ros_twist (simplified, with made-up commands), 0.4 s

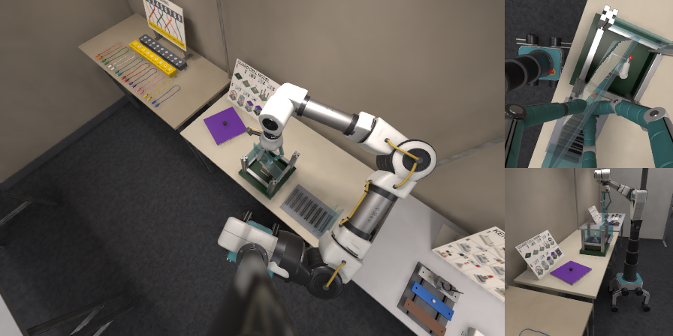R 345 86 1284, 0 -1 -100, 90 -43 0, 1, tips 0 -9 200, 4 4 199, -5 4 199. Base. Head 24 69. Camera 28 17 1992, 33 15 -93, 40 -92 0

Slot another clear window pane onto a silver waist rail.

twist: {linear: {x: 0.007, y: 0.046, z: -0.107}, angular: {x: 0.00, y: -0.01, z: 0.18}}
gripper: {position: 0.009}
thumb: {thumb_x: 0.000, thumb_y: 0.000, thumb_z: 0.000}
index: {index_x: 0.000, index_y: 0.000, index_z: 0.000}
middle: {middle_x: 0.000, middle_y: 0.000, middle_z: 0.000}
cmd_vel: {linear: {x: 0.000, y: 0.000}, angular: {z: 0.000}}
head: {pan: 0.00, tilt: 0.00}
